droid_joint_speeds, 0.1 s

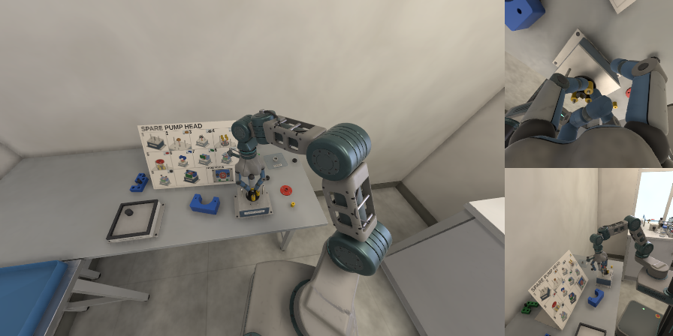R joints 23 -76 27 86 -18 77 141, 408 261 969, -17 -11 -98, 33 -94 5, 11, tips 0 -15 157, 62 0 158, 0 15 159, 24 0 98. Torso joints 574. Base. Head 12 49. Camera 16 179 1544, 65 13 -75, 20 -98 0

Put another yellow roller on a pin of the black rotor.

[0.00, 0.01, 0.02, 0.00, 0.02, -0.01, -0.02, 1.00, 0.000, 0.000, 0.000, 0.000, 0.000, 0.000, 0.000, 0.000, 0.000, 0.000, 0.000, 0.000, 0.000, 0.000, 0.000, 0.00, 0.00, 0.00]
